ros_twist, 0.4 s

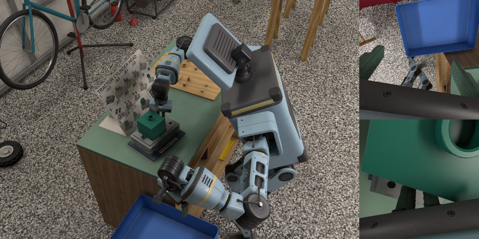R 486 -80 101, 7 10 -99, 100 -5 7, 13. L 374 512 257, 0 0 -100, 70 -72 0, 110. Base. Camera 277 1221 1399, 6 -71 -70, -100 -5 -4

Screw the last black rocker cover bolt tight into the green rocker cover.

right_twist: {linear: {x: -0.005, y: 0.002, z: 0.001}, angular: {x: 0.11, y: 0.15, z: -1.50}}
right_gripper: {position: 0.000}
left_twist: {linear: {x: 0.000, y: 0.000, z: 0.000}, angular: {x: 0.00, y: 0.00, z: 0.00}}
left_gripper: {position: 0.110}
cmd_vel: {linear: {x: 0.000, y: 0.000}, angular: {z: 0.000}}
